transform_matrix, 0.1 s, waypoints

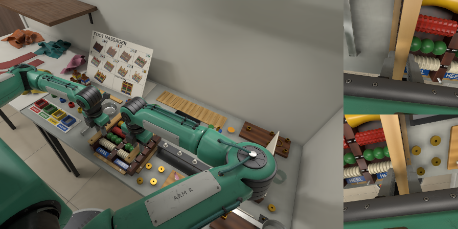R 447 -80 126, -1 0 -100, 7 -100 0, 23. L 432 135 75, 3 0 -100, 6 -100 0, 23. Base. Camera 149 -403 780, 59 36 -73, 58 -81 6
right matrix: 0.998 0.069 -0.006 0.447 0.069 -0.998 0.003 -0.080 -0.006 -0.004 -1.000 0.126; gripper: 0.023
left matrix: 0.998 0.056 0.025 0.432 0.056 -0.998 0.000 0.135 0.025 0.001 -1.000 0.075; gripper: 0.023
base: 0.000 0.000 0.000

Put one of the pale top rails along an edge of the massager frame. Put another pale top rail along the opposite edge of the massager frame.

right matrix: 0.998 0.063 -0.008 0.447 0.064 -0.998 0.007 -0.081 -0.007 -0.008 -1.000 0.127; gripper: 0.000
left matrix: 0.998 0.060 0.022 0.433 0.060 -0.998 0.001 0.136 0.022 0.000 -1.000 0.071; gripper: 0.001
